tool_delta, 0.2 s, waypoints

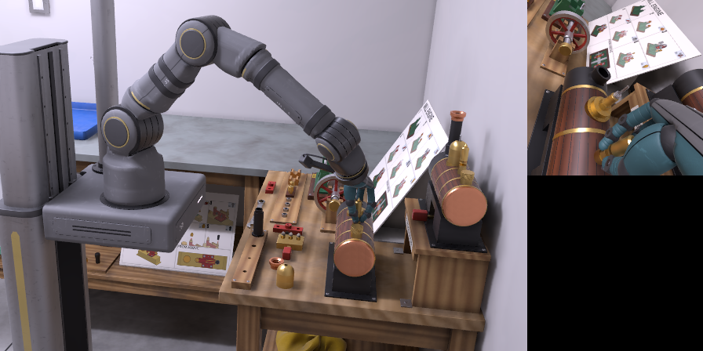R 208 491 1122, 0 100 1, 68 0 73, 0, tips 7 32 103, 20 44 104, 1 45 103. Base. Camera 636, 1 34 94, 100 -4 0

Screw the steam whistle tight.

R498502499500499565499t508522491i497491496m503493496 B500500500
